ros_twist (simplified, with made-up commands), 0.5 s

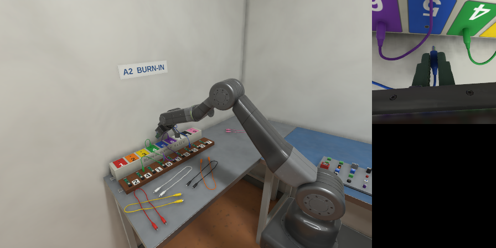R 863 112 937, 68 18 -71, -27 96 -1, 11. Base. Camera 4 563 1406, 72 -57 -39, -64 -76 -7

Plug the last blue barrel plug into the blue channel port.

twist: {linear: {x: -0.006, y: -0.022, z: -0.031}, angular: {x: 0.00, y: 0.00, z: 0.00}}
gripper: {position: 0.000}
cmd_vel: {linear: {x: 0.000, y: 0.000}, angular: {z: 0.000}}
